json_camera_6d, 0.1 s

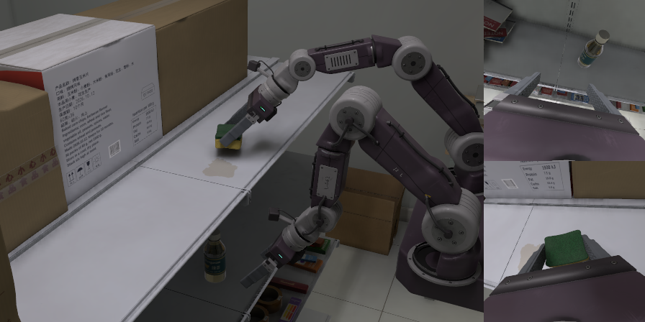R -38 -71 1463, -70 62 36, 6 -45 89, 80. L 37 267 1412, -57 57 59, 43 -41 81, 110. Camera 1973, 0 -89 -45
{"right": {"position": [-0.038, -0.071, 1.463], "rotation": [-0.710, -0.645, -0.283, 0.056, -0.452, 0.890], "gripper": 0.080}, "left": {"position": [0.037, 0.267, 1.412], "rotation": [-0.706, -0.708, 0.011, 0.425, -0.412, 0.806], "gripper": 0.110}}

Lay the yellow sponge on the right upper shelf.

{"right": {"position": [-0.035, -0.095, 1.463], "rotation": [-0.710, -0.649, -0.273, 0.076, -0.456, 0.887], "gripper": 0.079}, "left": {"position": [0.038, 0.267, 1.411], "rotation": [-0.706, -0.708, 0.010, 0.425, -0.412, 0.806], "gripper": 0.110}}
